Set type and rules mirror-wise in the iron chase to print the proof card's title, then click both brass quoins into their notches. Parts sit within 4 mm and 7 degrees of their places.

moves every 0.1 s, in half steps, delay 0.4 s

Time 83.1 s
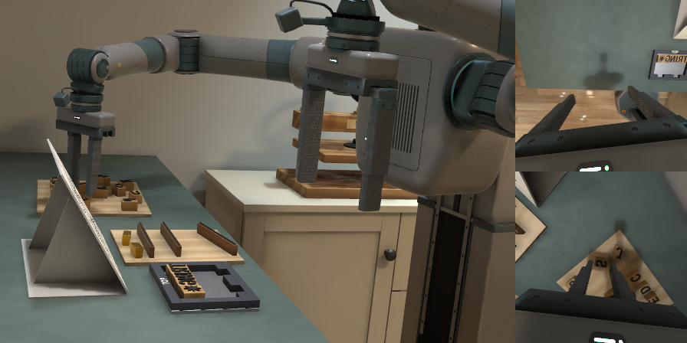C512 R416613671500600500416500554041e461537743 L530561490500600500453500588128e612516478

hold
R502498500500500500488
hold
R502498500500500500493
hold
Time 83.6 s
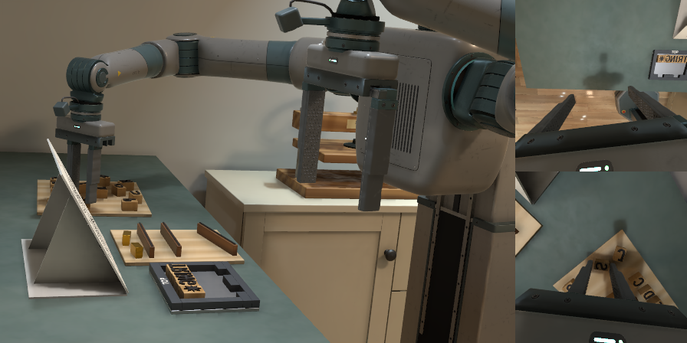C512 R416617671500600500416500554041e461539743 L530561490500600500453500588128e612516478

hold
R500498502500500500504
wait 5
R502484500
R502468500
R504450497
R509444493500498500500
R520452475500492500500e490476485
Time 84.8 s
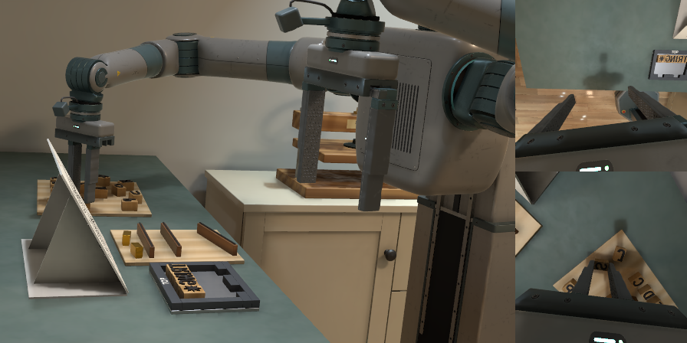C512 R416617671500600500416500554033e461539743 L530561490500600500453500588128e612516478

R535464450500486500500
R556478419500476500500
R572482390500470500500
R589488367500462498500
R599488351500458498500
